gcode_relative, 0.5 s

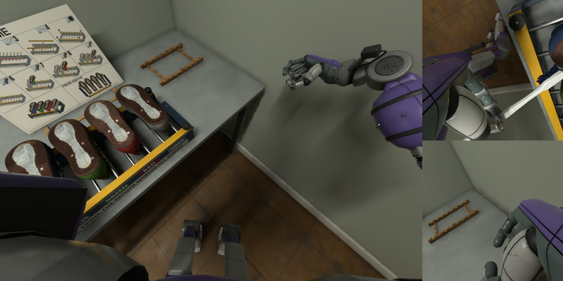R 544 -182 192, -13 81 -57, 99 12 -5, 13, tips 17 27 107, 17 67 108, 6 44 74, -10 40 66. L 73 348 224, 76 -60 -26, 47 22 85, 0, tips 16 -38 124, 20 -52 125, 5 -52 124, -13 -50 120. Base. Head 6 63. Camera 132 6 535, 45 5 -89, 10 -100 0

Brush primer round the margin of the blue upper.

T2 G91 G1 X-16.4 Y13.3 Z18.4
